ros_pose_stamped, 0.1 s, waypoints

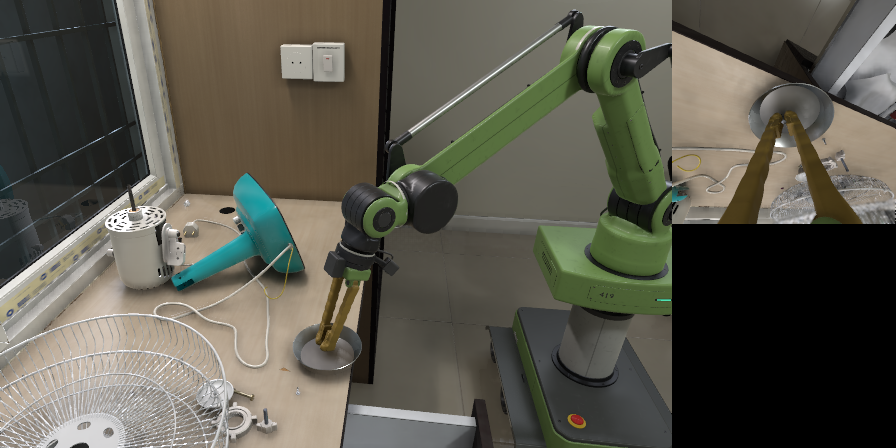R 598 -751 25, 21 -27 -94, 80 60 1, 3. Camera 1252 -644 606, -88 -12 -46, -13 99 0
pose: {position: {x: 0.5983, y: -0.7514, z: 0.0247}, orientation: {x: 0.440, y: 0.881, z: -0.075, w: 0.157}}
gripper: {position: 0.0027}

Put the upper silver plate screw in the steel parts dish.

pose: {position: {x: 0.5979, y: -0.7516, z: 0.0241}, orientation: {x: 0.437, y: 0.882, z: -0.073, w: 0.160}}
gripper: {position: 0.0004}
